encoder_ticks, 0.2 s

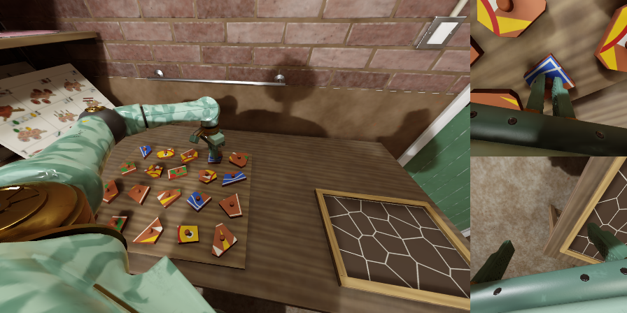R joints 103 79 -75 122 -128 130 -157, 402 -364 1000, 1 1 -100, 42 91 1, 110. L joints 86 65 -82 88 114 -100 42, 523 428 840, 0 0 -100, 20 98 0, 12. Torso joints 245. Base. Head 37 42. Camera 173 50 1286, 59 45 -67, 60 -80 0
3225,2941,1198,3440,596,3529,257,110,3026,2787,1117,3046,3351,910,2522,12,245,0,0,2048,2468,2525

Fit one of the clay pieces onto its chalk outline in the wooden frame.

3225,2942,1199,3440,596,3529,257,110,3051,2790,1121,3059,3378,873,2547,0,245,0,0,2048,2468,2525
